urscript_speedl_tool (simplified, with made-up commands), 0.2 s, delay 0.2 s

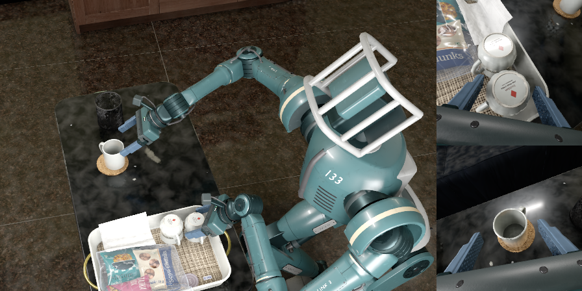R -221 1374 1241, -76 63 -12, -15 1 99, 90. L 6 1430 984, -66 72 21, 31 1 95, 80. Camera 1483, 4 74 67, 100 -5 0

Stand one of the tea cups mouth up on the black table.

right: speedl(in_tool([0.002, 0.000, -0.014, 0.00, 0.00, 0.00]), a=5)
right: rq_move(46)
left: speedl(in_tool([-0.002, 0.001, 0.002, 0.00, 0.00, 0.00]), a=5)
left: rq_move(126)
